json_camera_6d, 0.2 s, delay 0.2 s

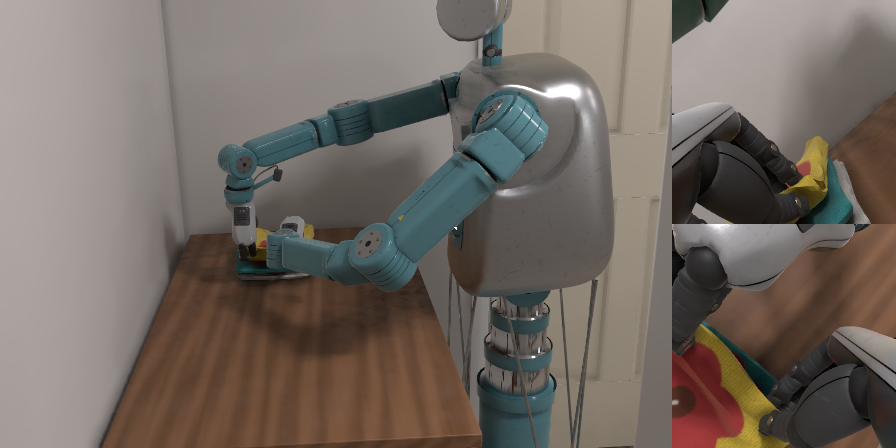R -195 61 1756, -1 55 83, 3 83 -55, 1, tips 16 35 125, 22 51 125, 5 52 125. L -88 57 1756, 2 49 87, 3 87 -49, 2, tips 14 -31 124, 21 -48 125, 4 -49 126. Base. Camera 683, -3 -95 -32
{"right": {"position": [-0.195, 0.061, 1.756], "rotation": [1.000, -0.016, 0.023, 0.026, 0.833, -0.553], "gripper": 0.001, "thumb": [0.016, 0.035, 0.125], "index": [0.022, 0.051, 0.125], "middle": [0.005, 0.052, 0.125]}, "left": {"position": [-0.088, 0.057, 1.756], "rotation": [0.999, -0.035, -0.008, 0.027, 0.869, -0.493], "gripper": 0.002, "thumb": [0.014, -0.031, 0.124], "index": [0.021, -0.048, 0.125], "middle": [0.004, -0.049, 0.126]}, "base": [0.000, 0.000, 0.000]}

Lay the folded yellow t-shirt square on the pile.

{"right": {"position": [-0.195, 0.060, 1.752], "rotation": [0.998, -0.026, 0.053, 0.051, 0.832, -0.553], "gripper": 0.000, "thumb": [0.019, 0.066, 0.111], "index": [0.019, 0.033, 0.117], "middle": [0.005, 0.044, 0.121]}, "left": {"position": [-0.089, 0.056, 1.755], "rotation": [0.998, -0.053, 0.044, 0.068, 0.872, -0.485], "gripper": 0.000, "thumb": [0.018, -0.061, 0.112], "index": [0.018, -0.029, 0.115], "middle": [0.005, -0.037, 0.119]}, "base": [0.000, 0.000, 0.000]}
